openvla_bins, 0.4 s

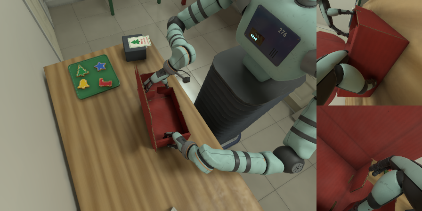R -7 -76 819, -7 49 87, -98 15 -16, 81, tips 13 -10 103, 18 87 105, 3 85 105. L 44 160 756, -48 44 76, 36 89 -28, 5, tips 11 -37 102, 18 -53 105, 3 -56 105. Base. Camera 759, 5 -48 -87

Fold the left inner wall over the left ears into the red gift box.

128 128 128 128 128 128 202 127 123 127 128 132 127 128 130 128 128 130 132 123 130 126 0 128 128 128 128 128 128 128 128 128 128 128 128
